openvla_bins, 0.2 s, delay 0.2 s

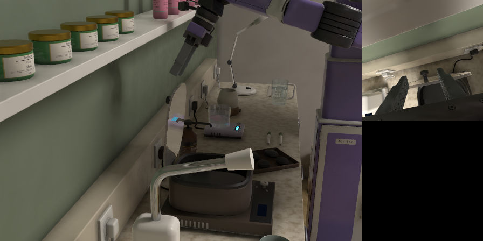R -11 -144 1370, -47 86 18, 19 -10 98, 58. Camera 717, 0 -95 -31

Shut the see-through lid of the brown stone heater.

119 149 132 127 130 116 134
